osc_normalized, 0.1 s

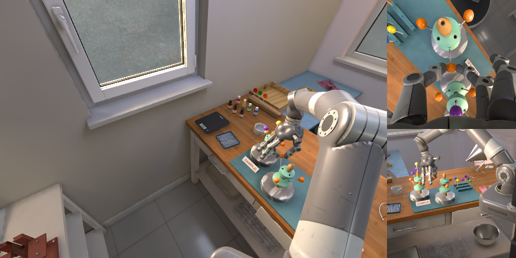R 655 -11 196, -24 -9 -97, -24 97 -3, 18, tips 0 -23 175, 30 95 176, 0 19 178, -30 102 174. Base. Camera 16 189 871, 66 28 -70, 39 -92 0

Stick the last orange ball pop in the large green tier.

[-0.014, -0.006, -0.017, 0.003, -0.006, -0.007, 0.95, 0.000, 0.000, 0.000, 0.000, 0.000, 0.000, 0.000, 0.000, 0.000, 0.000, 0.000, 0.000, 0.000, 0.000, 0.000]
